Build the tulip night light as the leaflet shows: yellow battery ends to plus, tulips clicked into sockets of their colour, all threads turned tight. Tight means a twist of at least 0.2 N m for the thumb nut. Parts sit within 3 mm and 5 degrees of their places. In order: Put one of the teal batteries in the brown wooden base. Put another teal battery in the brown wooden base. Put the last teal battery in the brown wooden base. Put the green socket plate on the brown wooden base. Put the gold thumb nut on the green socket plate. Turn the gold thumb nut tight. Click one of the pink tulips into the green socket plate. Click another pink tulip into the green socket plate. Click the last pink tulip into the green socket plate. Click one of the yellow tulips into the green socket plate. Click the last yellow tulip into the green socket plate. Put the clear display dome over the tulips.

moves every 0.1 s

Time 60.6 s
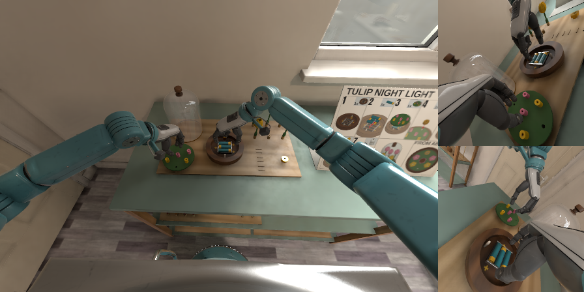C554 R510619343500600500401500513040t515509625i515584625m506544573e578576289 L461618334500600500455500411028t515475624i523432625m506432625e390576271

R550497489500528500500m500500501
R559501486500533500500
R561502485500536500500
R562502484500537500500
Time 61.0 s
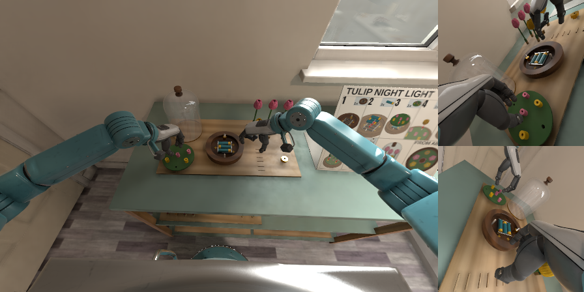C554 R535619337500600501419500559040t515509625i515584625m506544574e601580274 L461618334500600500455500411028t515475624i523432625m506432625e390576271

R562502484499536500500
R561503485499536500500
R554503487500532500500
R542502490500525500500
